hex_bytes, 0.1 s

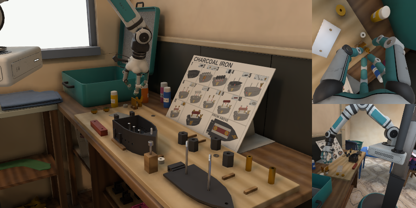R -103 302 1289, -18 94 29, 85 0 53, 19, tips 0 -17 147, 44 -14 148, 10 14 147, -10 14 147, -44 -14 148. Base. Camera 428, 0 29 96, 100 1 0

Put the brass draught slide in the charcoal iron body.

7DD8008607FB7FE81CE1680080080082F7F57FE8008008008008008007D17F57FE800800800
